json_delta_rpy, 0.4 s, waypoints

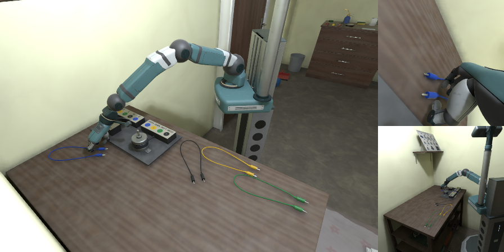R 731 352 18, 26 -22 -94, 60 80 -2, 20, tips 17 23 107, 17 71 107, 6 44 75. Base. Camera 327 1087 667, -2 -80 -60, -100 3 -2

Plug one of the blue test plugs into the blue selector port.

{"arm": {"position": {"x": -0.3, "y": 1.4, "z": -20.0}, "thumb": {"thumb_x": 0.0, "thumb_y": -0.2, "thumb_z": 0.0}, "index": {"index_x": 0.0, "index_y": -0.8, "index_z": 0.0}, "middle": {"middle_x": 0.0, "middle_y": -0.7, "middle_z": -0.3}}, "base": {"forward": 0.1, "left": 0.0, "turn_left": 0.0}}
